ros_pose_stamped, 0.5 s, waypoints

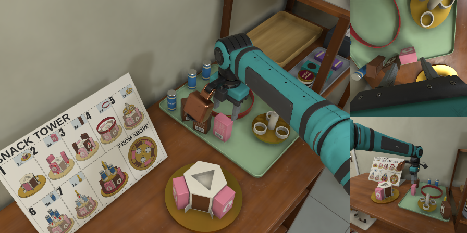R 766 -214 129, 0 0 -100, -100 -8 0, 61. Camera 305 364 918, 51 -42 -75, -64 -77 -1
pose: {position: {x: 0.7659, y: -0.2137, z: 0.1294}, orientation: {x: 0.736, y: -0.677, z: -0.001, w: 0.001}}
gripper: {position: 0.0606}

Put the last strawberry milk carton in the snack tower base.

pose: {position: {x: 0.7663, y: -0.2132, z: 0.0775}, orientation: {x: 0.736, y: -0.677, z: -0.001, w: 0.001}}
